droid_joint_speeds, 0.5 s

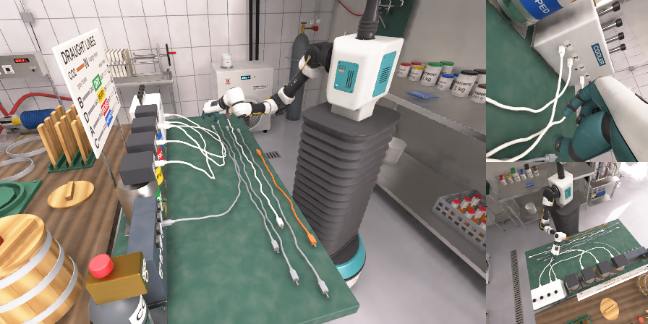R joints 1 35 110 -17 -88 37, 399 -520 914, -14 -48 -87, 76 -61 22, 16, tips 15 25 124, 15 68 125, 7 44 74, -10 40 66, -21 39 60. Torso joints 344. Base. Camera 970 524 1444, -50 -66 -56, -80 60 -1

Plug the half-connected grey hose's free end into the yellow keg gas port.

[0.00, 0.00, 0.00, 0.00, 0.00, 0.00, 0.84, 0.000, 0.000, 0.000, 0.000, 0.000, 0.000, 0.000, 0.000, 0.000, 0.000, 0.000, 0.000, 0.000, 0.000, 0.000, 0.000, -0.031, -0.067, -0.001]
